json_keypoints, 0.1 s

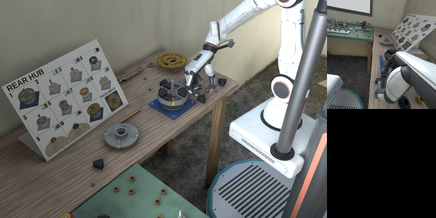R 360 173 38, -41 12 -90, 22 97 3, 15, tips 24 41 155, 24 92 157, 9 62 105, -14 57 94, -30 56 85. Base. Camera -482 1052 957, 61 -47 -64, -62 -78 -1
{"arm": {"points": [409.0, 158.6, 146.1, 355.9, 156.2, 37.1, 363.7, 190.3, 38.2], "thumb": [23.9, 40.7, 154.6], "index": [24.5, 92.4, 156.7], "middle": [8.6, 61.7, 105.1], "ring": [-14.0, 57.2, 93.8], "little": [-30.0, 55.8, 84.9]}, "base": [0.0, 0.0, 0.000]}

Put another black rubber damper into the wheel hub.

{"arm": {"points": [405.5, 156.8, 129.1, 353.0, 156.3, 19.8, 361.3, 189.9, 21.1], "thumb": [24.0, 40.8, 154.6], "index": [24.0, 92.2, 156.5], "middle": [8.5, 61.4, 105.1], "ring": [-14.0, 57.2, 93.1], "little": [-29.6, 55.8, 85.0]}, "base": [0.1, 0.1, 0.000]}
